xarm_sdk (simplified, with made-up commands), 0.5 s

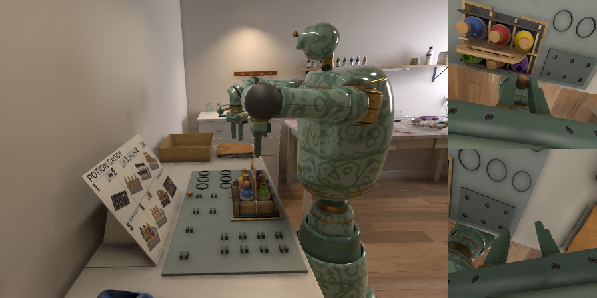R 398 -211 183, -1 0 -100, 57 -82 -1, 42. L 338 54 194, 1 -1 -100, -1 -100 1, 20. Base. Camera 470 970 496, -1 -95 -30, -100 1 -3
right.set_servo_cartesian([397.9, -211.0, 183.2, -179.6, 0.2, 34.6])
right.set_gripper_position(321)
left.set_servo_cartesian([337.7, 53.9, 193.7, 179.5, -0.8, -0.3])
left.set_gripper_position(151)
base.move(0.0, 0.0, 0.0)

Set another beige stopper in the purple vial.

right.set_servo_cartesian([398.4, -211.0, 183.0, -179.7, 0.2, 34.6])
left.set_servo_cartesian([330.8, 58.4, 160.9, 179.7, -0.4, -0.3])
left.set_gripper_position(0)
base.move(0.3, -0.1, 0.0)
